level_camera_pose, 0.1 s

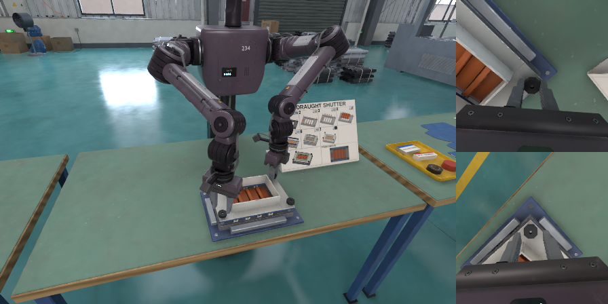R -4 546 531, 0 100 0, -92 0 39, 38. L 197 574 735, 0 100 0, 56 0 83, 26. Base. Camera 1449, 2 54 84, 100 -3 0
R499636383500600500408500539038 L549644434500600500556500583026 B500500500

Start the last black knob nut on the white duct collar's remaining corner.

R499637383 L549644434500600500556500583038
